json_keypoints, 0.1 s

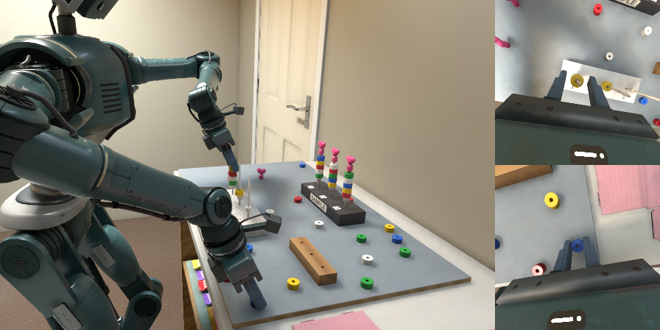R 439 -361 30, 41 9 -91, 22 -98 0, 22. L 414 78 138, 40 10 -91, 23 -97 -1, 40. Base. Camera 367 -906 460, 8 95 -31, 100 -8 2
{"right": {"points": [389.5, -371.6, 138.9, 434.4, -340.2, 30.1, 443.6, -381.0, 30.2]}, "left": {"points": [365.7, 65.8, 247.0, 420.7, 48.2, 137.5, 407.0, 107.0, 137.9]}, "base": [0.0, 0.0, 0.000]}

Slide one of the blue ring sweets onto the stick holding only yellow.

{"right": {"points": [389.3, -371.6, 138.5, 434.4, -341.3, 29.7, 443.1, -380.0, 29.8]}, "left": {"points": [365.6, 65.7, 247.0, 420.7, 48.1, 137.5, 407.0, 106.9, 137.9]}, "base": [0.0, -0.1, 0.000]}
